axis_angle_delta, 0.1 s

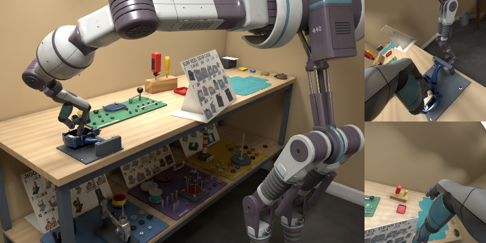R 597 68 567, 0 0 -100, 100 0 0, 119, tips 21 -14 152, 30 130 154, 6 130 155. L 290 812 70, -1 4 -100, -16 99 4, 0, tips 29 -54 100, 25 -62 154, 8 -54 93. Base. Camera -923 989 584, 83 -42 -37, -44 -90 3

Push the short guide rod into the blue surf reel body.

right position: 0.0 0.0 0.0; thumb: 0.0 0.0 0.0
left position: -0.2 -0.2 0.1; rotation: 0.33 0.05 0.94 2.1; thumb: 0.0 0.0 -0.1; index: -0.1 -0.8 0.1; middle: 0.0 0.0 0.0
base: 0.0 0.0 0.0
